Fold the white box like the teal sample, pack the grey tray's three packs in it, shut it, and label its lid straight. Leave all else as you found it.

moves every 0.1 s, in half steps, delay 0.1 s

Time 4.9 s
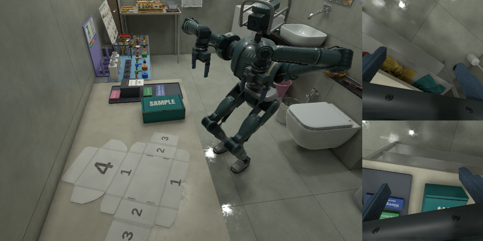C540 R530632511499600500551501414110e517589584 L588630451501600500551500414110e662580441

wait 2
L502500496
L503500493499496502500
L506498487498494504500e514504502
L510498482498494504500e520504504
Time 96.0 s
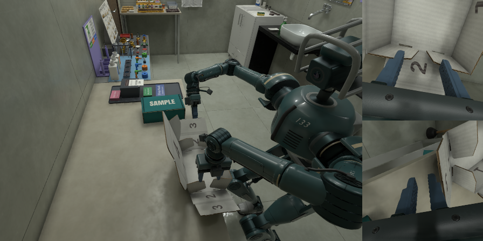C540 R524664439510574434511433426023e578627522 L532661355499600506599500515058e581590298

R501476448469500495500e492510494
R501492448471502496513
R503506449476502496500
R503514449484500497509
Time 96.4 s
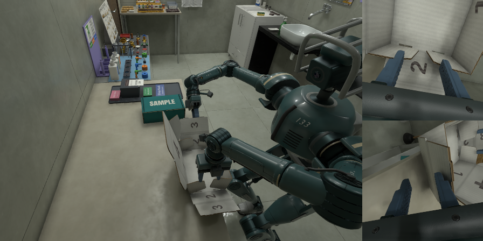C540 R524662429512561422508421439040e576630520 L532661355499600506599500515058e581591298

R506514446490500498500
R508510447
R506502457504500502500
R502498470510500502500 L498506499500500500495
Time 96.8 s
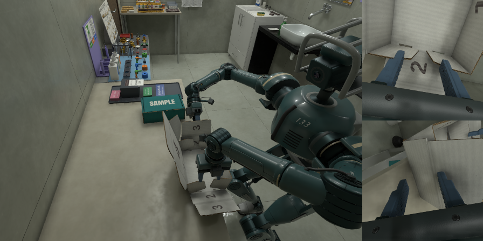C540 R526664419512558420508419442047e571632517 L532661355499600506599500515058e581591298

R501494477514500502500 L500510500
R501494477516500503503 L500514500500500500489
R500490470524500504500e464468471 L502518501
R499488462535500504500 L502520501501500498494
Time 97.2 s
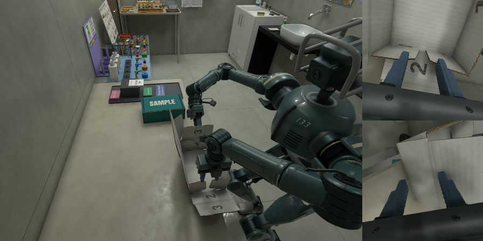C540 R526662413510571431510430430050e565628512 L532662356498600506599501515040e581591297

R499494458545498507500 L502524501
R499504458551498507500 L502526501
R497512462553500508500 L503526499
R494518469555502509500
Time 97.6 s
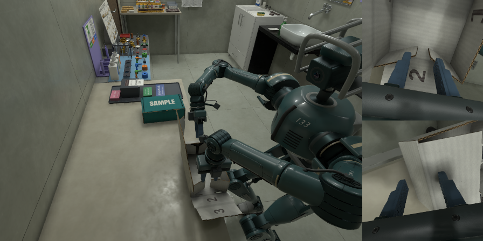C540 R526662406507590456513456411050e553618498 L532663356498600507599501515037e581592298

R488526482554502512500
R484534491551502518492
R475540498538504532500
R464544502524504545490
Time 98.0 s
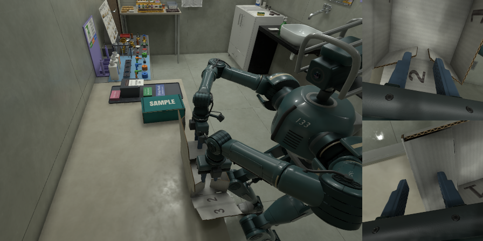C540 R523668403492599489515490402042e546611481 L532663356498600507599501515036e581592297

R458542506511504550500e498488488
R460534502503502549500
R469522502498502539500
R477518503500502526490
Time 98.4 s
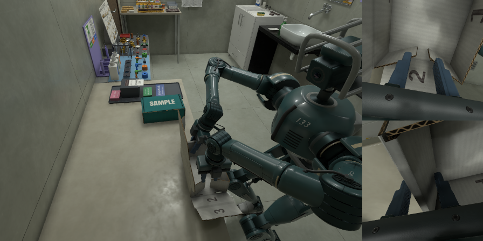C540 R515674402458590492516498401035e546609480 L532663356498600507599501515036e581592297

R483512508501502513500
R485510520505504504488
R487508525506504501500
R488506528508504501490
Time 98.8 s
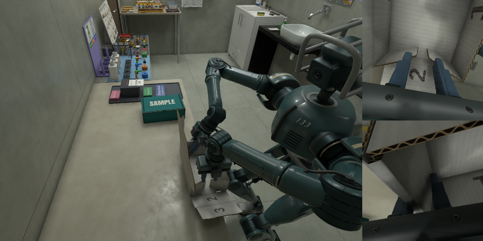C540 R514674402454588491516498401022e546610481 L532663356498600507599501515036e581592297

R491506526509506500490
R491506525511506500500
R491506520
hold
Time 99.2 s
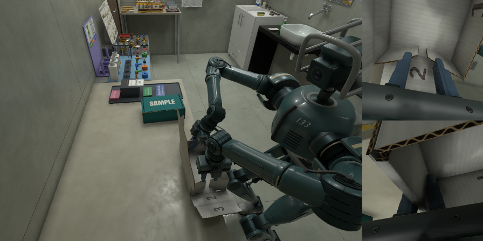C540 R514674404453588494515501401015e547609481 L532663356498600507599501515036e581592297

hold
R493506512507504499495
R492508508509506500500
R493516506507506499496
